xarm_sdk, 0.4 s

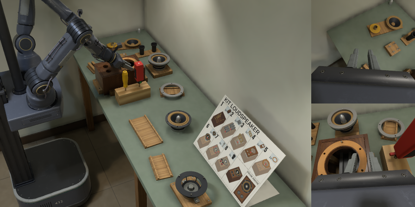R 576 -99 941, 76 -4 -65, -5 -100 -1, 30. L 435 241 1017, 42 54 -73, 78 -62 0, 24. Base. Camera -44 -1750 2109, 33 70 -63, 90 -43 0
right.set_servo_cartesian([575.9, -99.3, 940.5, -179.3, -49.2, -3.7])
right.set_gripper_position(232)
left.set_servo_cartesian([434.9, 240.7, 1016.9, -179.8, -43.2, 51.3])
left.set_gripper_position(184)
base.move(0.0, 0.0, 0.0)

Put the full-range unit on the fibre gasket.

right.set_servo_cartesian([579.4, -115.6, 1009.1, -179.2, -49.1, -3.8])
right.set_gripper_position(309)
left.set_servo_cartesian([435.0, 240.8, 1016.9, -179.7, -43.2, 51.2])
base.move(0.0, 0.1, 0.0)
